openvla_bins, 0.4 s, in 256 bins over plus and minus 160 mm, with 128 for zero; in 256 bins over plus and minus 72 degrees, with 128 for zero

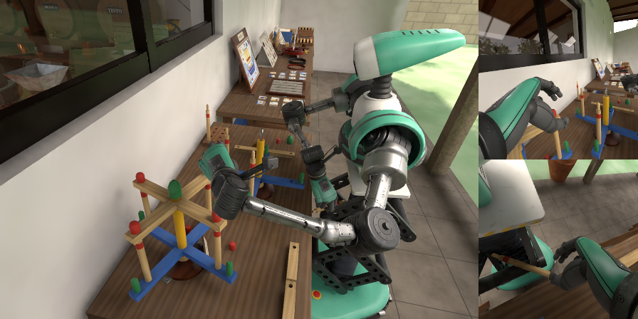R 318 157 1053, 6 53 84, 47 73 -50, 29, tips 15 25 124, 24 69 125, 6 69 125, -10 40 66, -21 39 60. L -29 5 741, 16 13 98, 54 82 -19, 46, tips 15 -17 124, 24 -77 126, 6 -78 125, -10 -40 66, -22 -39 59. Base. Camera 774, 2 -83 -56

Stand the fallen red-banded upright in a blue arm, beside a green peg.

130 139 145 128 128 128 78 128 128 128 128 128 128 128 128 128 128 128 128 128 128 128 128 128 128 128 128 128 121 128 128 128 128 128 128 128 128 128 128 128 128 128 128 128 128 128 128
